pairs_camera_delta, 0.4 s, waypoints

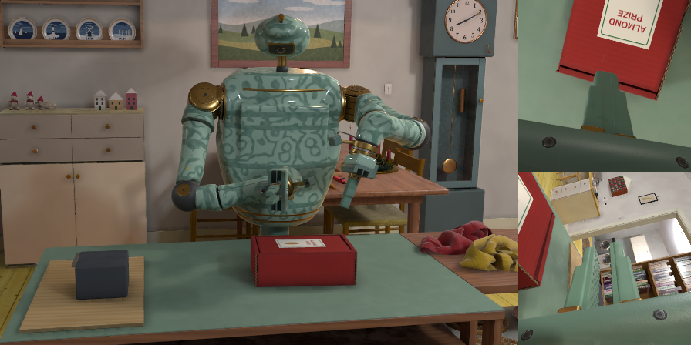R 29 64 1705, -23 17 -96, 0 -99 -17, 12. L 210 74 1619, -34 94 -3, -14 -2 99, 0. Base. Camera 545, 1 -98 -18

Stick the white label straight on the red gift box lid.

R: position x=+0 y=+0 z=+0 | L: position x=+30 y=-8 z=+1 rotation rx=+0.3 ry=+0.0 rz=-0.2 | base forward=+0 left=+0 turn_left=+0.0
